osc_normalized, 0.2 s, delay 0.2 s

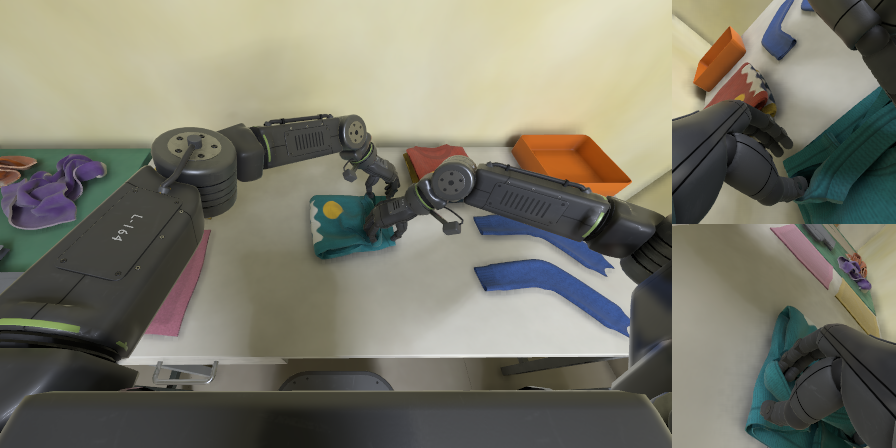R 434 -112 825, 0 0 -100, 0 100 0, 30, tips 13 18 104, 18 61 105, 3 61 105, -11 61 102, -23 63 92. L 568 -116 823, 0 0 -100, -4 100 0, 31, tips 13 -18 104, 18 -61 105, 3 -61 105, -10 -61 102, -23 -63 92. Base. Head 0 54. Camera 127 -2 1310, 58 0 -81, 0 -100 0

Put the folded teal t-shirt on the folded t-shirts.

[0.005, 0.062, 0.025, 0.000, 0.000, 0.000, 0.25, 0.000, 0.000, 0.000, 0.000, 0.000, 0.000, 0.000, 0.000, 0.000, 0.000, 0.000, 0.000, 0.000, 0.000, 0.000, -0.013, 0.059, 0.024, 0.000, 0.000, 0.000, 0.23, 0.000, 0.000, 0.000, 0.000, 0.000, 0.000, 0.000, 0.000, 0.000, 0.000, 0.000, 0.000, 0.000, 0.000, 0.000, 0.000, 0.000, 0.000, 0.000, 0.000]
